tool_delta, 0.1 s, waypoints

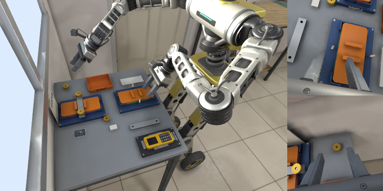R -298 525 686, -66 71 -26, -37 0 93, 45. L 48 558 571, -51 84 -17, -32 -1 95, 42. Base. Camera 650, 4 72 69, 100 -6 0

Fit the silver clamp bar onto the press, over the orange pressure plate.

R500500500 L482415499501494500500 B500500500
